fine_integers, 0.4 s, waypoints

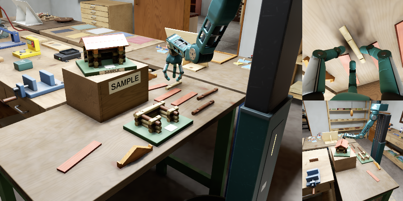R 504 -234 57, 0 0 -100, -51 86 0, 42, tips 0 -29 153, 25 15 152, -26 15 152. Base. Camera -420 984 648, 60 -67 -44, -74 -67 1
50368,-23390,5668,8326,-30269,-71,4243,0,-2940,15273,2546,1470,15246,-2575,1487,15230,0,0,0

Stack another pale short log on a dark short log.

50418,-23128,1902,8332,-30289,-16,4200,0,-2943,15271,2542,1494,15240,-2596,1468,15225,-12,0,1
